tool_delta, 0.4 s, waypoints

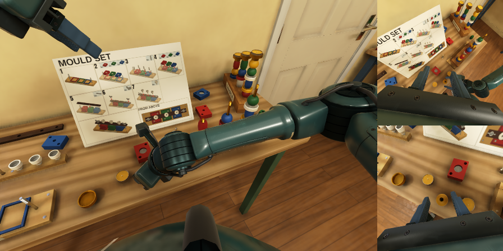R -118 436 263, -47 83 30, 54 0 84, 51. L -192 121 328, 32 81 48, 84 -1 -55, 51. Base. Camera 499, 0 70 72, 100 0 0

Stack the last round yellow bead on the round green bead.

R477500534500500500500 L500500500 B500500500
